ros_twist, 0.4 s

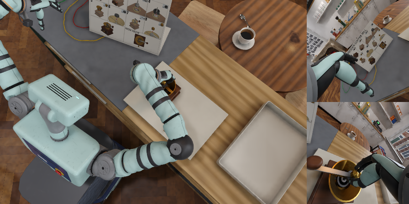R 545 -209 166, 0 0 -100, 81 -59 0, 28, tips 13 19 104, 17 60 105, 3 59 105. L 446 247 371, 0 0 -100, -100 0 0, 81, tips 13 10 103, 18 -89 104, 3 -90 105. Base. Camera 199 -383 1073, 25 17 -95, 56 -83 0

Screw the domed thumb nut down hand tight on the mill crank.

right_twist: {linear: {x: -0.001, y: 0.001, z: 0.001}, angular: {x: 0.00, y: 0.00, z: 0.00}}
right_gripper: {position: 0.022}
right_thumb: {thumb_x: -0.001, thumb_y: 0.014, thumb_z: 0.000}
right_index: {index_x: -0.001, index_y: -0.009, index_z: -0.001}
right_middle: {middle_x: 0.000, middle_y: -0.012, middle_z: 0.000}
left_twist: {linear: {x: 0.000, y: 0.001, z: 0.000}, angular: {x: 0.00, y: 0.00, z: 0.00}}
left_gripper: {position: 0.081}
left_thumb: {thumb_x: 0.000, thumb_y: 0.000, thumb_z: 0.000}
left_index: {index_x: 0.000, index_y: 0.000, index_z: 0.000}
left_middle: {middle_x: 0.000, middle_y: 0.000, middle_z: 0.000}
cmd_vel: {linear: {x: 0.000, y: 0.000}, angular: {z: 0.000}}
